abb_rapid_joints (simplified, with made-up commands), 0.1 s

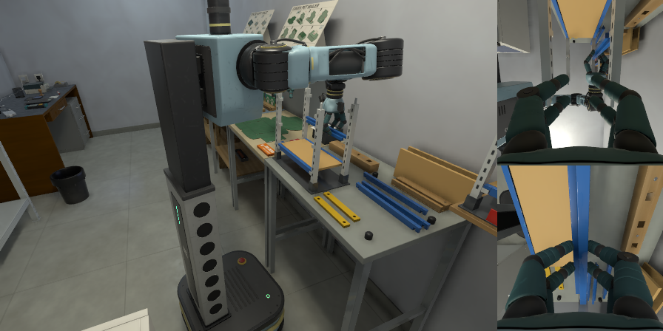R joints 93 27 -105 95 -89 76 -103, 471 -76 970, 0 0 -100, 98 -18 0, 13, tips 19 -15 129, 19 14 129, -19 15 129, -19 -14 129. L joints 55 64 -62 90 -34 77 -1, 449 180 1077, -17 -92 -34, 98 -18 0, 30, tips 18 23 131, 19 -23 131, -19 -23 131, -19 23 131. Torso joints 771. Base. Camera -312 -763 1350, 44 76 -47, 86 -52 -3
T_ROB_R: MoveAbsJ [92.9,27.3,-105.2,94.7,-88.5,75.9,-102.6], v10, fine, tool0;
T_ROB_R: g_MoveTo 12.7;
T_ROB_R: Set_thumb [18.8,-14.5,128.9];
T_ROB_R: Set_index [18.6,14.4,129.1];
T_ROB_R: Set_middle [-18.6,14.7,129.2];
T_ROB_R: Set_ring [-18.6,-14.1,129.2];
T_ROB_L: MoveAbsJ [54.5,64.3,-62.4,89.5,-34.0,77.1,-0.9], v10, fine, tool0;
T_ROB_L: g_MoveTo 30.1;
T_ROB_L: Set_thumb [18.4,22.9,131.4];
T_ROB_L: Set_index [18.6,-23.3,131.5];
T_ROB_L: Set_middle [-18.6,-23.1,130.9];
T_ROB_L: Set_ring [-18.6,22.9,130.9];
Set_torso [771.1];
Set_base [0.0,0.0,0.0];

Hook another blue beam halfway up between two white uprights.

T_ROB_R: MoveAbsJ [92.7,27.3,-105.3,94.5,-88.6,75.7,-102.7], v10, fine, tool0;
T_ROB_R: g_MoveTo 0.0;
T_ROB_R: Set_thumb [18.8,8.5,116.9];
T_ROB_R: Set_index [18.6,-21.6,104.1];
T_ROB_R: Set_middle [-18.6,-22.3,103.2];
T_ROB_R: Set_ring [-18.6,21.8,104.2];
T_ROB_L: MoveAbsJ [54.6,64.1,-62.5,89.3,-34.1,77.1,-0.9], v10, fine, tool0;
T_ROB_L: g_MoveTo 29.7;
T_ROB_L: Set_middle [-18.6,-22.9,131.0];
T_ROB_L: Set_ring [-18.6,23.0,130.9];
Set_base [0.0,0.1,0.0];
